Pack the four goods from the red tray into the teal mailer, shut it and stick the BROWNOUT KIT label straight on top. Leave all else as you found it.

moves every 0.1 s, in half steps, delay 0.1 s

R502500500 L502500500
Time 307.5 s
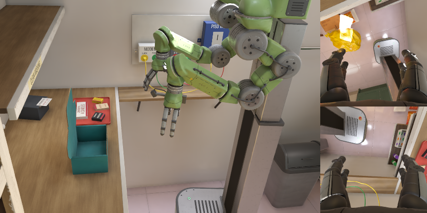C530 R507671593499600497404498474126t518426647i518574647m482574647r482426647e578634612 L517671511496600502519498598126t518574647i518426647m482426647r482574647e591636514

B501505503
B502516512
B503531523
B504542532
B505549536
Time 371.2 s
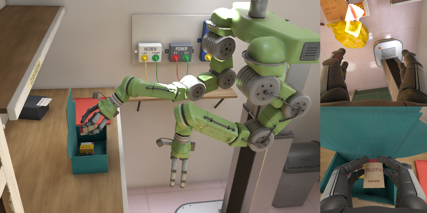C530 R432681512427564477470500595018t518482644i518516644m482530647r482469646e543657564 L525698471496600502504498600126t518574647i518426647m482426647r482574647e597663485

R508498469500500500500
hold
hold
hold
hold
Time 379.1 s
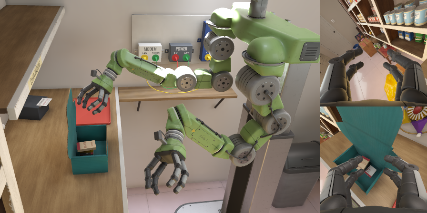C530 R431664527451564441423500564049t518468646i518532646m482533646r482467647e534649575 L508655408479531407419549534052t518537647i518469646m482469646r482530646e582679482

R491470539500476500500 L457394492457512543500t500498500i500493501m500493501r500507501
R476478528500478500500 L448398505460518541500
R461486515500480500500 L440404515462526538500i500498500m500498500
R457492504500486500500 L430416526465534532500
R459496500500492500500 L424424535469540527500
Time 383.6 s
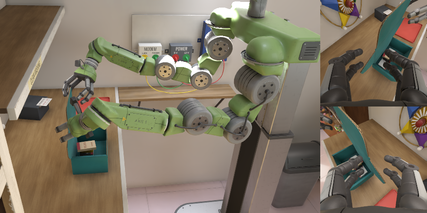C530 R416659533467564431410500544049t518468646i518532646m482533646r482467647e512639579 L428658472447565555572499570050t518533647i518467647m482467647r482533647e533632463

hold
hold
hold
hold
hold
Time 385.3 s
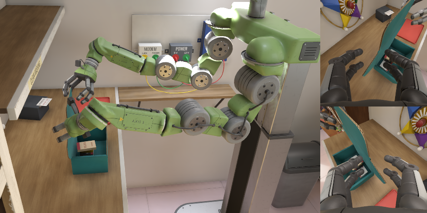C530 R416658533467564431410500543049t518468646i518532646m482533646r482467647e512638578 L426658472447564555571500570050t518533647i518467647m482467647r482533647e532632463

hold
R500518500e496496499 L502520500e496518499
R498538500 L500542502
R496556497 L496558501
R494562497500500502500 L493560503
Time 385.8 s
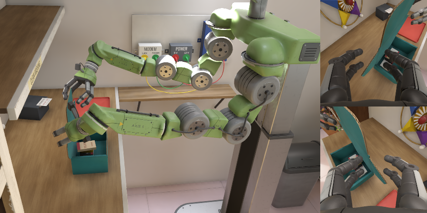C530 R416664533467564431410500543049t518468646i518532646m482533646r482467647e512639578 L426664472447564555571500570050t518533647i518467647m482467647r482533647e532636463

R495558495500504502500 L493556503500496502500
R495544495500510502500 L493546503500490502500r500499500
R503524496500520500500t500504499i500494499m500494499r500506499e505512497 L503526505500480500500t500495499i500507499m500507499r500493499e519536516
R512506500500532500500t500502500i500498500m500498500r500502500 L511506504500468500500t500498500i500502500m500502500r500498500
R518496501502538502500t500503500i500496500m500496500r500504500 L518498503500462500500t500497499i500504499m500504499r500496499
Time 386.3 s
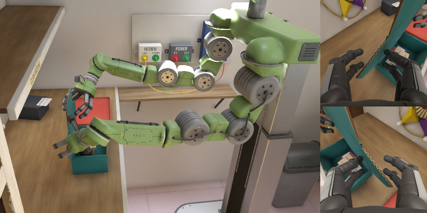C530 R414676532461564434415501552045t518469646i518530646m482530646r482470646e515645577 L424676473441564549564500577045t518530646i518470646m482470646r482530646e533644465

R520496504500540502500t500507499i500490498m500490498r500511498 L520496504500460500500t500492499i500511498m500511498r500489498
R518498503500538500500t500512497i500482496m500482495r500518495 L517498505500462500500t500499500i500501500m500501500r500498500
R516500501500538500500t500515496i500479494m500478493r500521493 L513500505500462500500t500496500i500507499m500508499r500493499
R514500499500538500500t500509498i500489497m500488497r500511497 L513500507500462500500t500491497i500513496m500514496r500487496
R517498497500538500500i500497500m500493499r500503500 L515500507500462500500t500488497i500517495m500518495r500484495
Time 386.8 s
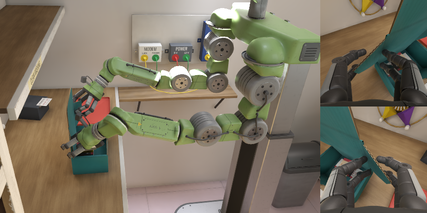C530 R418675533440564452438500578014t518481644i518511641m482516643r482489641e529650574 L428675473428564526533500594033t518526646i518477645m482475646r482522645e546650473

R517498497500540500500t500498501i500505502m500502501r500495502 L517500509500462500500t500491497m500516495r500488496
R519498495500538500500t500499501i500504502r500496502 L517498509500462500500i500505498m500510496r500495498
R519500495500534500500t500499500 L516498511500466500500t500496499i500499501m500505499r500501501
R520500494500532500500t500496502i500507504m500503502r500493504 L516498513500470500500t500489497i500506499m500511497r500494499
R518500493500526500500t500502500i500498501m500494499r500502501 L515498515500474500500t500488497i500508498m500513496r500492498
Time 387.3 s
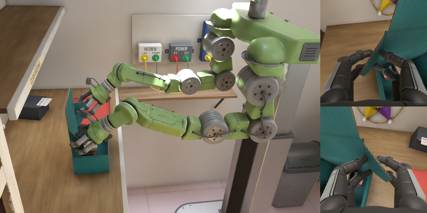C530 R422675533428564474466500594018t518480644i518514643m482520645r482486643e539652571 L431675474423564501502500600012t518518644i518491641m482485643r482509641e554652479

R518500491500522500500t500509498i500488496m500484495r500511496 L515498515500478500500t500488497i500509497m500515495r500490497
R518500489500516500500t500514495i500481492m500477491r500519492 L514498515502484500500t500489497i500507498m500515495r500492498
R519498487500512500500m500482493r500514494 L513498517502488500500t500490497i500508498m500515495r500491497
R516496489500508500500t500513496i500490497m500485495r500510497 L511498516500492500500i500509497r500491496
R514496488500506500500t500510497i500492497 L511498516500494500500i500509496r500490495
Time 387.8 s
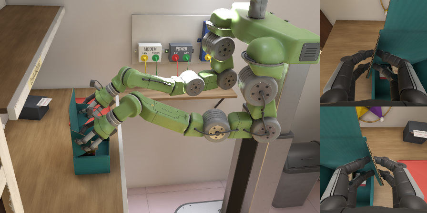C530 R426675531424564486482500598000t518487643i518503640m482511643r482495641e542653569 L434675478424564489486500599000t518511644i518496641m482490644r482504642e557653483

R512498488t500507498i500490496r500511496 L507500516i500511494
R510498488i500487493r500511494 L505500515t500494498r500489494
R506498489t500503498i500485492r500512493 L504500513t500496498i500513493
Rt500502499i500484491r500513493 Li500515492r500487493
R503498493i500483491 Lt500498499m500511495
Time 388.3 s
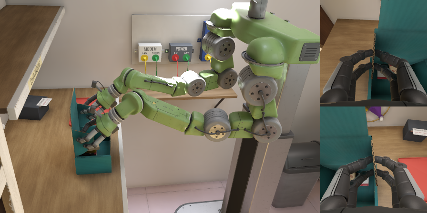C530 R427675529424564488484500599000t518492642i518507643m482509644r482495642e543653568 L435675480424564487483500599000t518508643i518493642m482492644r482506642e558653484

Rm500489495 L501500506i500516491r500486492
Rt500501500r500514492
Ri500484491
R505500495i500483491
R507502495499498506500i500482490m500490496 L505502505499502506500t500499500i500517491
R511504496498498512500e508506501 L511504506498502512500m500510496r500485492e522526500
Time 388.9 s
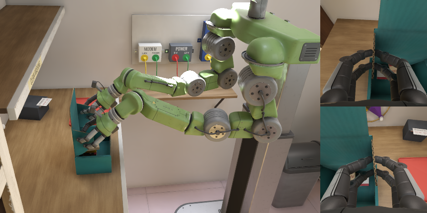C530 R427675529424564488485500599000t518492643i518507643m482509644r482495642e543653568 L435675480424564487483500599000t518508643i518493642m482492644r482506642e558653484

R519508497498498522500e513502505 L517510507496502522500e536546501
R523512498496498530500i500481489e527506509 L521514508494502529500e549558499
R525516499495496536500i500482489 L523516508493502535500
R526518501495496540500r500515491e534526515 L523520508493502537500i500518490e559556499
R524520501495498540500t501500500i500481488m500491496 L521522508493500539500t500499500r500485491
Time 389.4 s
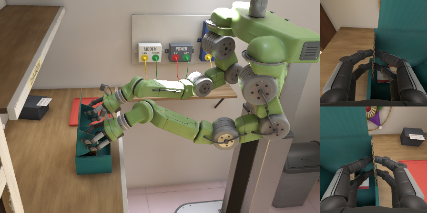C530 R431677529413547486485500599000t518491643i518507643m482509644r482495642e554656572 L439677481413547485483499599000t518508643i518493642m482491644r482505642e569664484

R523520498495498540500 L521522506491500539500
R521520498495498536500 L517522505491502535500i500518489m500509496
R517518497498498532500 L515520507494502529500
R513516498499498526500t499500500m500492497 L511518506496502524500i500519489
R509512498499498518500i500485492m500494498r500512494 L507514505495502517500
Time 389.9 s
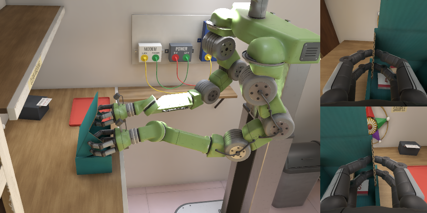C530 R435681529403517485484500599000t519491643i518507643m482509644r482495642e564668577 L443681482403517483483499599000t518508644i518493642m482491644r482505642e580676483

R505506497500498510500t500500501i500494497m500498499r500504498 L505508505496502509500t500500499
Rt501499500i500499500m500501500r500499500 Lm500509497
Rt501498500i500501500m500501500 Li500518489
Rt500498500m500501500r500498500 Li500519488r500485491
R502500500t500498500i500499499m500501500r500498500 Lt500499500
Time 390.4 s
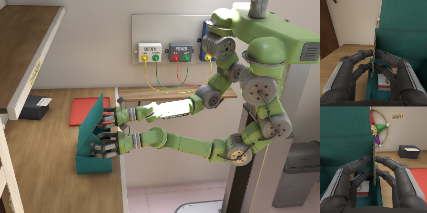C530 R436682529402509484484500599005t519490643i518511644m482511644r482493642e565674577 L444682482402509484484498599000t518509643i518493642m482491644r482505642e582679483

Lm500508497
Rm500500499
R504500501i500497498m500500499 L502502502r500484491
R522498504i500496498 Li500518489
R543496508
